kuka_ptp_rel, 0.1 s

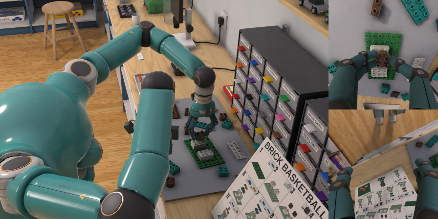R joints 124 63 -60 120 118 -101 6, 366 -102 277, 0 1 -100, 9 100 1, 126, tips 0 -75 146, 12 74 147, -12 74 147. L joints 98 86 -77 111 -86 79 71, 475 311 72, 0 1 -100, 92 40 1, 22, tips 0 20 144, 12 -19 146, -12 -20 146. Torso joints 403. Base. Camera 446 -827 955, -8 82 -57, 100 9 -1

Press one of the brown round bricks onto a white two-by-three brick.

L: GRIP(7.0)
